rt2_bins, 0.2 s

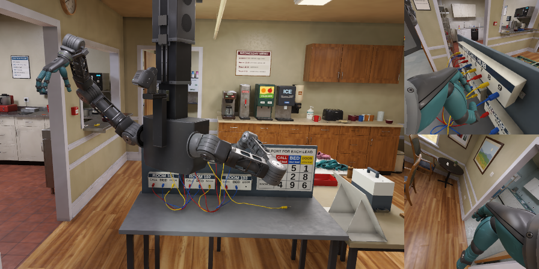R 470 -252 739, 0 0 -100, 100 0 0, 96, tips 15 -12 123, 21 106 124, 4 106 125, -13 107 122. L -433 125 302, -46 -20 -87, -40 92 0, 15, tips 17 -26 106, 17 -68 108, 7 -44 74, -10 -40 66. Base. Camera 1198 952 812, -82 -53 -19, -55 84 3

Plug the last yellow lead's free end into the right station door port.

0 128 128 128 128 128 128 0 128 128 128 128 128 128 128 128 128 128 128 128 118 163 120 129 128 114 214 128 128 128 128 128 128 128 128 128 128 128 128 128 128 128
